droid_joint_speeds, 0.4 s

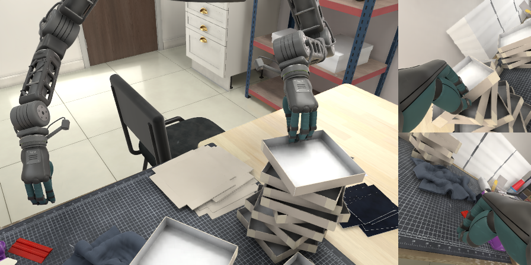R joints 21 40 -35 71 64 -28 -23, 608 -322 58, 17 7 -98, 90 39 19, 0, tips 14 39 124, 21 48 125, 4 49 125, -12 51 122. L joints -7 28 -9 127 -2 -69 38, 495 284 235, 25 5 -97, -94 -21 -26, 0, tips 15 -39 124, 20 -53 126, 4 -51 123, -13 -48 122. Torso joints 463. Base. Camera 1172 143 714, -81 -10 -58, -13 99 0

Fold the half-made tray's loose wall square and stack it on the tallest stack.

[0.00, 0.00, 0.00, 0.00, 0.00, 0.00, 0.00, 0.99, 0.000, 0.000, 0.000, 0.000, 0.000, 0.000, 0.000, 0.000, 0.000, 0.000, 0.000, 0.000, 0.00, 0.00, 0.00, 0.00, 0.00, 0.00, 0.00, 0.84, 0.001, 0.037, 0.003, 0.000, -0.040, 0.003, 0.000, -0.029, 0.003, 0.000, -0.036, 0.000, 0.000, 0.000, 0.000, 0.000]
